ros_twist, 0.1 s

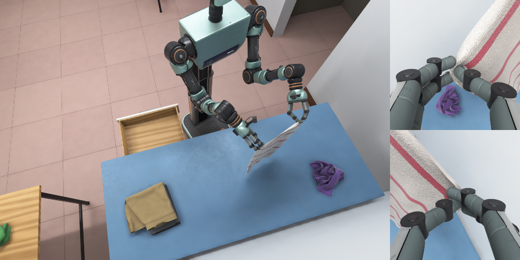R 642 -126 1348, 81 34 -47, 57 -62 54, 0, tips 0 1 143, 12 -3 145, -12 15 145. L 642 113 1347, 81 -35 -47, -58 -58 -57, 0, tips 0 7 145, 12 -7 147, -12 -8 147. Base. Camera 799 -532 2301, -36 18 -91, 51 86 -4

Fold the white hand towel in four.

right_twist: {linear: {x: 0.000, y: 0.000, z: 0.000}, angular: {x: 0.00, y: 0.00, z: 0.00}}
right_gripper: {position: 0.000}
right_thumb: {thumb_x: 0.000, thumb_y: 0.000, thumb_z: 0.000}
right_index: {index_x: 0.000, index_y: 0.000, index_z: 0.000}
right_middle: {middle_x: 0.000, middle_y: 0.000, middle_z: 0.000}
left_twist: {linear: {x: 0.000, y: 0.000, z: 0.000}, angular: {x: 0.00, y: 0.00, z: 0.00}}
left_gripper: {position: 0.000}
left_thumb: {thumb_x: 0.000, thumb_y: 0.000, thumb_z: 0.000}
left_index: {index_x: 0.000, index_y: 0.000, index_z: 0.000}
left_middle: {middle_x: 0.000, middle_y: 0.000, middle_z: 0.000}
cmd_vel: {linear: {x: 0.000, y: 0.000}, angular: {z: 0.00}}
